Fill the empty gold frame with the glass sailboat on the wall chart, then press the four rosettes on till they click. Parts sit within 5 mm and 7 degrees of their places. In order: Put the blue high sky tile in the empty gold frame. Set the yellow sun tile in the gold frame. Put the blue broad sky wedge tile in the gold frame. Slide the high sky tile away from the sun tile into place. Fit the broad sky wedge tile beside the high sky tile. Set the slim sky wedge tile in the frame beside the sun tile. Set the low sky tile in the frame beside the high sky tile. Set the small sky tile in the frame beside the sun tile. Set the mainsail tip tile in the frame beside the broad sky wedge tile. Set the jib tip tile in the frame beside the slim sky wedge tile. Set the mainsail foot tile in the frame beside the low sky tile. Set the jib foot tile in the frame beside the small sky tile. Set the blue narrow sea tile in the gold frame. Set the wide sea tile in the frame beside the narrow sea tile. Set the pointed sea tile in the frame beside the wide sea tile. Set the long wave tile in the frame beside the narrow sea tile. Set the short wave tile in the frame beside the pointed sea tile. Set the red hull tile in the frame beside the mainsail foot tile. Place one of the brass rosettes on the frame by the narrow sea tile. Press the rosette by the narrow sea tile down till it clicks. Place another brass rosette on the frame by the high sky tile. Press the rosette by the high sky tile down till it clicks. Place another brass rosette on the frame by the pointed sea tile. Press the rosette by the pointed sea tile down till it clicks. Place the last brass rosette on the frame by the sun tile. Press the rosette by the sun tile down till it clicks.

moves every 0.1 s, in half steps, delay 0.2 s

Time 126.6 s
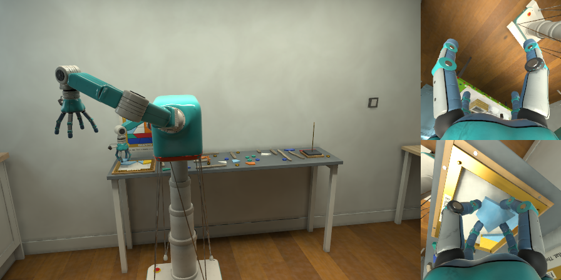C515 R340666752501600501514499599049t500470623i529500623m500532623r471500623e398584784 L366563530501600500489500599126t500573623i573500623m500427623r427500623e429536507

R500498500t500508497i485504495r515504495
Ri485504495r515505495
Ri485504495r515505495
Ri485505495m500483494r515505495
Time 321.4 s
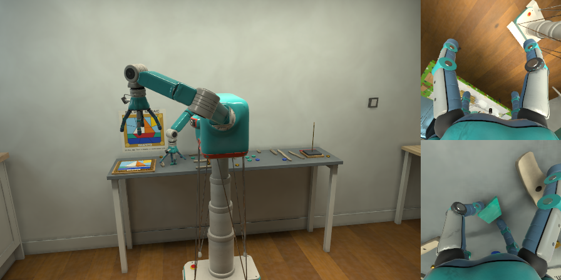C515 R426678769499600501462499592036t500475623i596500608m500525623r407500611e472578799 L428563535501600500487500599126t500573623i573500623m500427623r427500623e491536513

R502498501t500505500m500495500
R502500501
Rt500505500m500495500
Rt500505500m500495500
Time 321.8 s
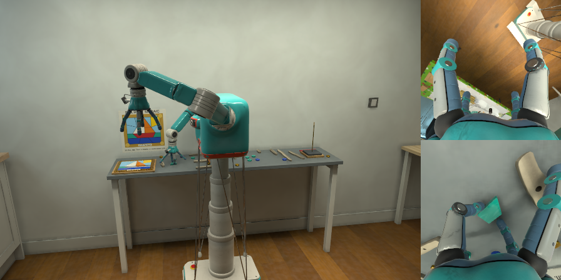C515 R426678769499600501462499592030t500479623i596500608m500522623r407500611e472578799 L428563535501600500487500599126t500573623i573500623m500427623r427500623e491536513

Rt500505500m500495500
R500498500t500502499m500498499
Rt500505497i499500501m500492496r498500498
Rt500506496i498500502m500491495r500500499
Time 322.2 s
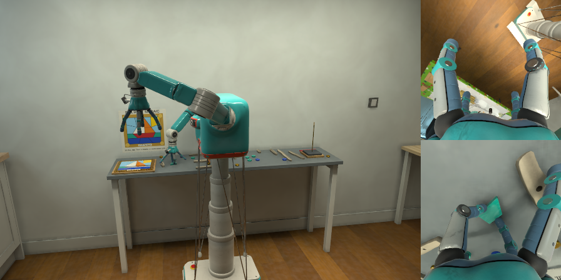C515 R426678769499600501462499592025t500482624i596500608m500520624r407500611e472578799 L428563535501600500487500599126t500573623i573500623m500427623r427500623e491536513

Rt500507497i497500503m500491496r501500501
Ri496500503m500492497r501500501
Rt500506498i495500504m500491496r501500501
Ri495500504m500490496r502500501
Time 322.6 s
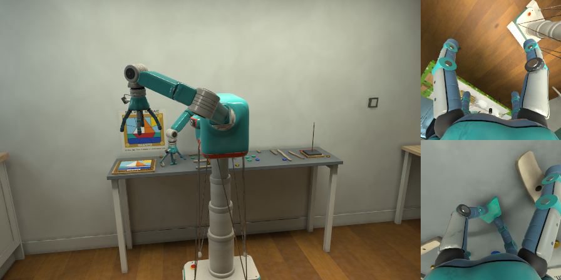C515 R426678769499600501462499592019t500485622i594500610m500516622r409500613e472578799 L428563535501600500487500599126t500573623i573500623m500427623r427500623e491536513

Rt500507497i495500504m500488495r503500502
Rt500508496i494500504m500487494r503500502
Rt500509496i494500504m500486493r505500504
Rt500509495i494500504m500485492r506500504
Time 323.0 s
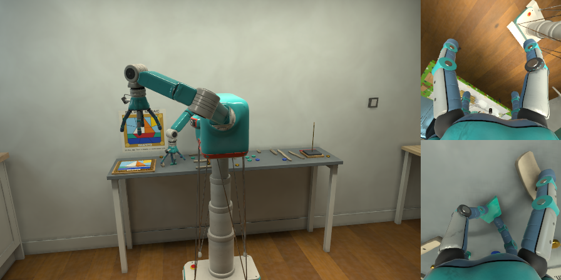C515 R426678769499600501462499592018t500485622i589500615m500516622r412500615e472578799 L428563535501600500487500599126t500573623i573500623m500427623r427500623e491536513

Ri494500503
Ri494500503r502500501
Ri494500503r502500501
hold
Ri495500503r503500501
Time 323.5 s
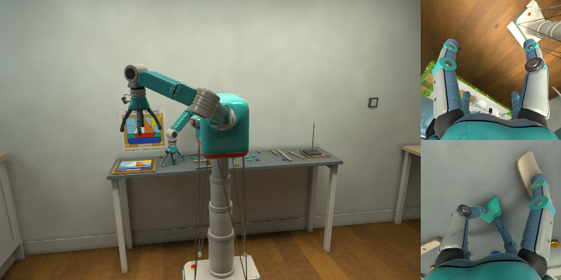C515 R425678769499600501462499592018t500485622i581500619m500516622r418500619e472578799 L428563535501600500487500599126t500573623i573500623m500427623r427500623e491536513

hold
Ri495500503r503500501
Ri496500502r504500502
hold
R503498500
R503494500
R502490501
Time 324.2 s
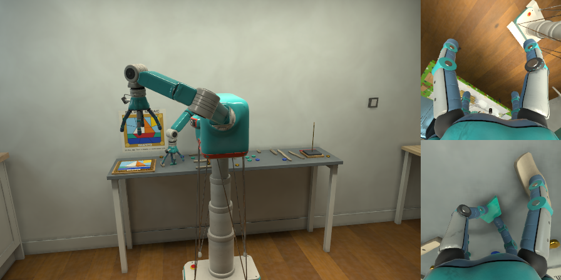C515 R425678769499600501462499592018t500485622i580500620m500516622r423500621e472577799 L428563535501600500487500599126t500573623i573500623m500427623r427500623e491536513

R502484501
R490464497500502500500
R473434490500504500500
R446434479500508500500
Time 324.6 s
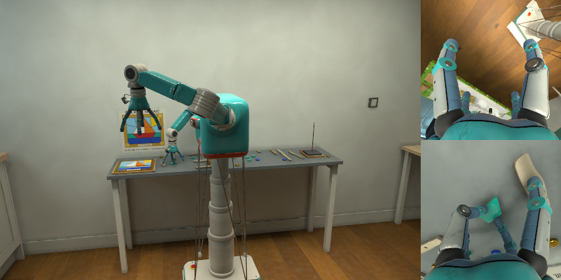C515 R426676769499600501462499592018t500485622i577500621m500516622r424500622e472575799 L428563536501600500487500599126t500573623i573500623m500427623r427500623e491536513

R416462467500514500500
R391488459500518500500
R383498458500518500500
R384498456500518500500
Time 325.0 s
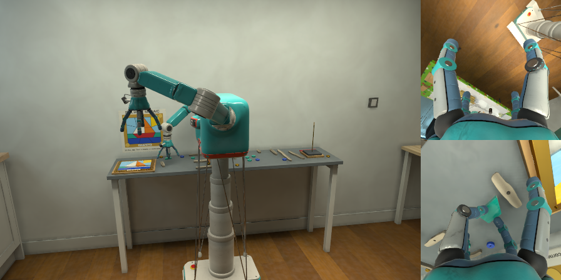C515 R411666763499600501469499595018t500485622i577500621m500516622r424500622e463579796 L428563535501600500486500599126t500573623i573500623m500427623r427500623e491536513

R387498456502518501500e417546438
R408498464502516501500
R437498475502510501500
R467498488502506501500
